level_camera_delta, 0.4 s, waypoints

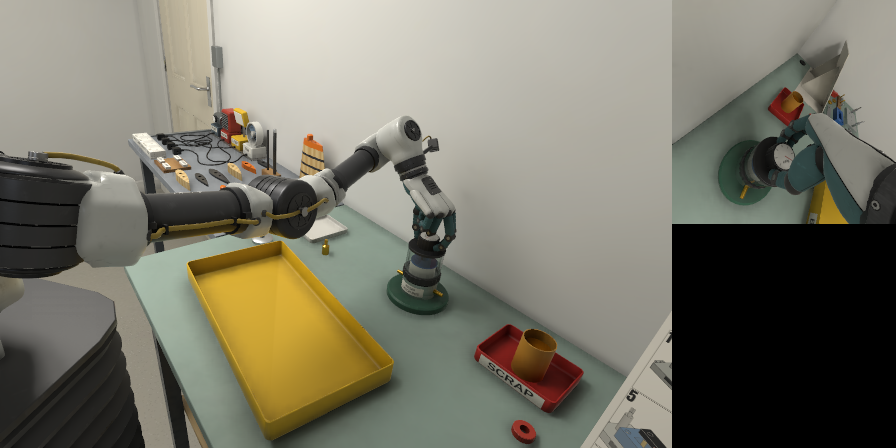R 230 401 722, 0 100 0, 68 0 -73, 38, tips 16 19 125, 25 72 125, 6 73 126, -10 43 56, -22 42 51. Base. Camera 552, 4 47 88, 100 -8 0

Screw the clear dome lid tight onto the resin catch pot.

R498501500501479500514t500494500i500507500m500506500r500498504l501498503 B500500500
